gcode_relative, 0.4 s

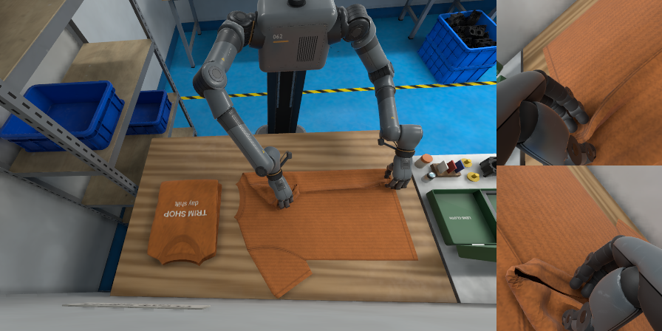R 615 -46 25, -1 0 -100, 90 44 -1, 26, tips 16 25 124, 25 68 125, 6 68 125, -14 68 121. L 539 409 22, 0 -1 -100, -100 0 0, 24, tips 16 -27 124, 25 -68 125, 6 -67 125, -14 -68 121. Base. Camera 963 -119 957, -48 -8 -87, -2 100 -8

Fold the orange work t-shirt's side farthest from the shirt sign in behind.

T1 G91 G1 X0.8 Y-0.3 Z-4.2 A0.0 B0.0 C0.0 S26.0
T2 G91 G1 X-0.1 Y0.3 Z-2.0 A0.0 B0.0 C0.0 S24.4
